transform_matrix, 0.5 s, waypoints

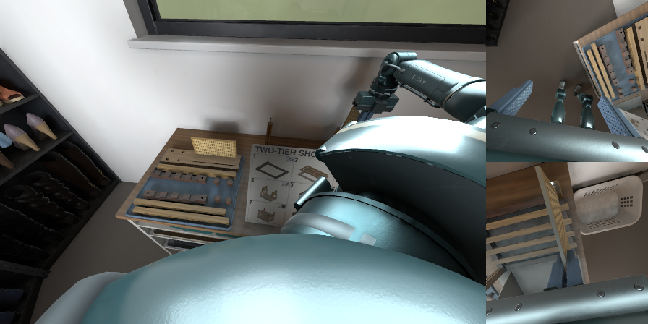R 180 -736 253, 0 -1 -100, -77 -64 0, 3. L 526 169 436, 0 0 -100, 0 -100 0, 110. Base. Head -42 47. Camera 89 -53 611, 51 -46 -73, -67 -74 0
right matrix: 0.640 -0.768 0.002 0.180 -0.768 -0.640 -0.008 -0.736 0.008 0.003 -1.000 0.253; gripper: 0.003
left matrix: 1.000 0.001 0.000 0.526 0.001 -1.000 0.000 0.169 0.000 0.000 -1.000 0.436; gripper: 0.110
base: 0.000 0.000 0.000
head: -0.733 0.820

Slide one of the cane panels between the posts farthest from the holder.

right matrix: 0.640 -0.769 0.003 0.181 -0.768 -0.640 -0.008 -0.735 0.008 0.003 -1.000 0.177; gripper: 0.000
left matrix: 1.000 0.000 0.000 0.526 0.000 -1.000 0.000 0.169 0.000 0.000 -1.000 0.436
